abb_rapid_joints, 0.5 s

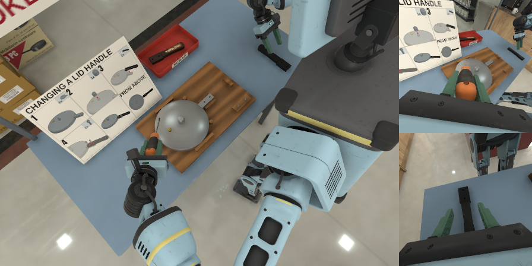R joints 79 62 -80 107 -71 105 -123, 291 -311 58, -67 12 -73, 18 98 0, 56. L joints 70 101 -64 118 -35 40 -68, 405 372 207, 47 -70 -53, -83 -56 1, 33. Torso joints 478. Base. Camera 147 487 952, 20 -29 -94, -83 -56 0
T_ROB_R: MoveAbsJ [79.1,61.8,-80.1,107.2,-70.8,104.6,-122.5], vmax, fine, tool0;
T_ROB_R: g_MoveTo 56.4;
T_ROB_L: MoveAbsJ [69.8,100.9,-64.3,117.7,-35.0,40.2,-68.4], vmax, fine, tool0;
T_ROB_L: g_MoveTo 32.8;
Set_torso [478.5];
Set_base [0.0,0.0,0.0];

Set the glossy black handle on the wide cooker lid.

T_ROB_R: MoveAbsJ [78.4,61.6,-80.3,106.7,-71.4,104.2,-123.2], vmax, fine, tool0;
T_ROB_L: MoveAbsJ [69.8,100.9,-64.4,117.7,-34.9,40.2,-68.6], vmax, fine, tool0;
T_ROB_L: g_MoveTo 0.5;
Set_base [-0.2,0.1,0.0];
